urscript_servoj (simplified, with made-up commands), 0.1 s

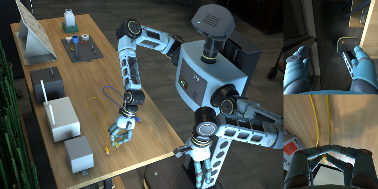R joints 120 9 -128 107 84 -42 -71, 475 29 863, 38 18 -91, -92 18 -35, 0, tips 19 -4 109, 19 8 109, -19 -4 122, -19 -26 132. L joints 20 109 1 121 -64 98 -60, 342 371 1040, 0 0 -100, 0 -100 0, 112, tips 19 66 131, 19 -66 131, -19 -66 131, -19 66 131. Torso joints 626. Base. Camera 817 835 1863, -37 -68 -64, -90 43 7
right: servoj([2.0871, 0.1544, -2.2316, 1.8588, 1.4614, -0.7392, -1.2432])
right: rq_move(255)
right: set_thumb([0.019, -0.004, 0.109])
right: set_index([0.019, 0.008, 0.109])
right: set_middle([-0.019, -0.004, 0.122])
right: set_ring([-0.019, -0.026, 0.132])
left: servoj([0.3423, 1.8958, 0.0113, 2.1118, -1.1140, 1.7122, -1.0519])
left: rq_move(0)
left: set_thumb([0.019, 0.066, 0.131])
left: set_index([0.019, -0.066, 0.131])
left: set_middle([-0.019, -0.066, 0.131])
left: set_ring([-0.019, 0.066, 0.131])
set_torso([0.626])
set_base([0.000, 0.000, 0.0000])

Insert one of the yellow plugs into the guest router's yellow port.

right: servoj([2.0986, 0.3287, -2.1948, 1.8959, 1.6080, -0.7302, -1.3379])
right: set_thumb([0.019, -0.002, 0.108])
right: set_index([0.019, 0.005, 0.107])
right: set_middle([-0.019, -0.012, 0.118])
right: set_ring([-0.019, -0.006, 0.126])
left: servoj([0.3380, 1.8972, 0.0153, 2.1122, -1.1133, 1.7111, -1.0508])
set_base([0.000, 0.000, -0.0001])
